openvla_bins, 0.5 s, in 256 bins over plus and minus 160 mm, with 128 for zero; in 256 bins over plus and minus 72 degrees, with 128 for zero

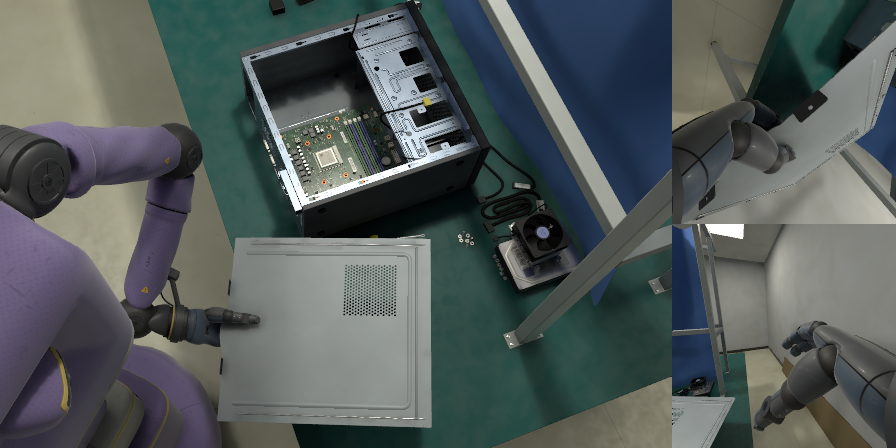R -162 412 819, 49 -31 81, 87 16 -46, 83, tips 17 -11 104, 26 92 107, 7 92 107. L -142 169 1318, 95 -6 -30, -30 -38 -88, 0, tips 17 -34 105, 26 -46 107, 7 -46 107. Camera 1400, 3 -39 -92

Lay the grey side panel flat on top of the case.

128 128 128 128 128 128 255 128 128 128 128 128 128 128 128 128 154 46 118 128 117 113 0 128 128 128 128 128 128 128 128 128
